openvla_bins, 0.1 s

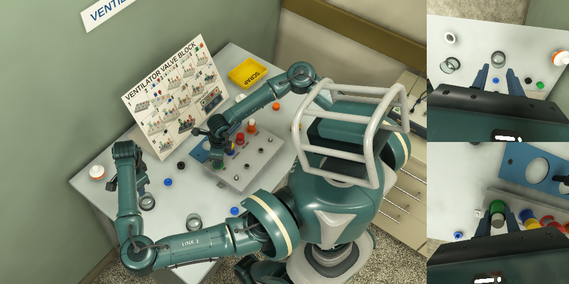R 18 67 1463, 0 57 82, 16 -81 56, 29. L -246 149 1301, 0 58 81, -69 -59 42, 39. Base. Camera 1299, -1 -58 -82

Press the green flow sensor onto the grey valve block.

128 129 130 128 128 128 43 128 128 128 128 128 128 90 128 128 128
